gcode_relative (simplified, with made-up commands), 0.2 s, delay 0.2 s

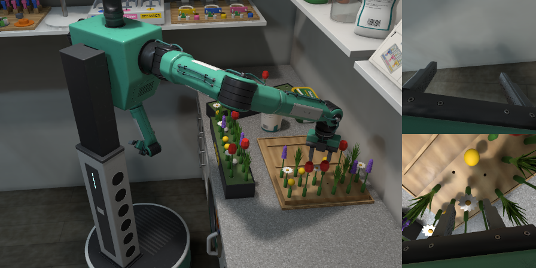R 244 -820 1050, -2 0 -100, 22 -97 0, 49. L 330 286 587, 24 86 -44, 59 -49 -64, 110. Base. Camera -894 -1175 1939, 65 52 -56, 62 -79 -2

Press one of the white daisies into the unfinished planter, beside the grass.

T1 G91 G1 X-0.8 Y-0.1 Z-13.1
